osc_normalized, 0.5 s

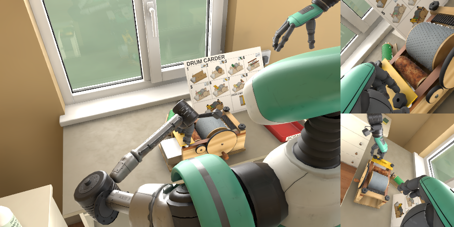R 477 -335 1280, -1 1 -100, 28 96 1, 96, tips 15 -12 123, 21 106 124, 4 106 125, -13 107 122, -28 104 102. L 473 70 995, 0 1 -100, -97 26 0, 16, tips 17 -26 124, 15 -70 125, 7 -45 71, -10 -40 64, -21 -39 58. Base. Camera -216 330 1655, 77 -23 -59, -32 -95 -5

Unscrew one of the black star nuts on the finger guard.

[0.000, 0.000, 0.000, 0.000, 0.000, 0.000, -1.00, 0.000, 0.000, 0.000, 0.000, 0.000, 0.000, 0.000, 0.000, 0.000, 0.000, 0.000, 0.000, 0.000, 0.000, 0.000, 0.000, 0.000, 0.000, 0.000, 0.000, 0.000, 0.90, -0.117, -0.060, -0.002, 0.112, 0.065, 0.001, 0.000, 0.000, 0.000, 0.000, 0.000, 0.000, 0.000, 0.000, 0.000, 0.000, 0.000, 0.000]
